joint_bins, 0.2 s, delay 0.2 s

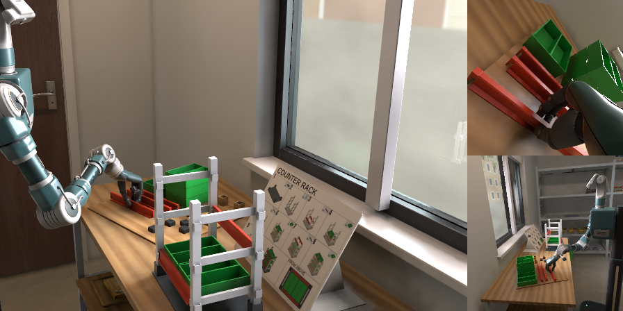R joints 22 1 -65 99 -7 -80 30, 410 178 34, 10 -14 -99, 82 57 0, 7, tips 15 35 125, 24 56 126, 7 57 126, -10 41 66, -22 39 59. Torso joints 730. Base. Camera 394 -1628 776, 21 93 -30, 98 -21 2

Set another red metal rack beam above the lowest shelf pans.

131 126 130 135 130 118 125 0 128 129 128 128 128 128 128 128 128 128 128 127 129 128 127 128 128 128 128
